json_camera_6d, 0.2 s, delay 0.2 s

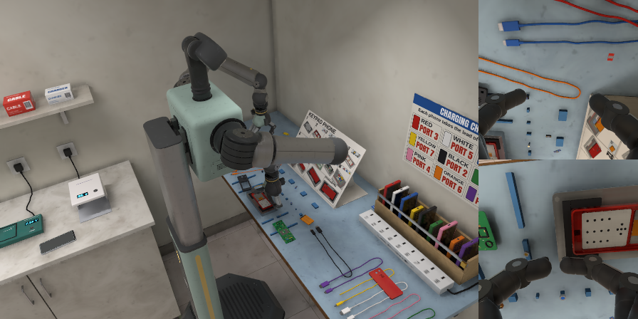R 153 203 1696, 10 80 59, -42 -51 76, 7, tips 0 -16 128, 23 101 131, 0 9 129, -23 102 129. L 124 -111 1959, 10 80 59, 90 -33 29, 64, tips 0 41 140, 23 -101 130, 0 -40 141, -23 -103 129. Base. Camera 2066, -10 -80 -59
{"right": {"position": [0.153, 0.203, 1.696], "rotation": [-0.904, 0.318, -0.284, -0.416, -0.506, 0.755], "gripper": 0.007, "thumb": [0.000, -0.016, 0.128], "index": [0.023, 0.101, 0.131], "middle": [0.000, 0.009, 0.129], "ring": [-0.023, 0.102, 0.129]}, "left": {"position": [0.124, -0.111, 1.959], "rotation": [-0.425, -0.503, 0.752, 0.899, -0.329, 0.288], "gripper": 0.064, "thumb": [0.000, 0.041, 0.140], "index": [0.023, -0.101, 0.130], "middle": [0.000, -0.040, 0.141], "ring": [-0.023, -0.103, 0.129]}, "base": [0.000, 0.000, 0.000]}

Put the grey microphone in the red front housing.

{"right": {"position": [0.175, 0.226, 1.675], "rotation": [-0.987, 0.001, 0.163, 0.131, -0.591, 0.796], "gripper": 0.007, "thumb": [0.000, -0.013, 0.129], "index": [0.023, 0.103, 0.128], "middle": [0.000, 0.012, 0.131], "ring": [-0.023, 0.103, 0.130]}, "left": {"position": [0.124, -0.111, 1.959], "rotation": [-0.425, -0.504, 0.752, 0.899, -0.329, 0.288], "gripper": 0.063, "thumb": [0.000, 0.041, 0.140], "index": [0.023, -0.102, 0.130], "middle": [0.000, -0.041, 0.141], "ring": [-0.023, -0.103, 0.129]}, "base": [0.000, 0.000, 0.000]}
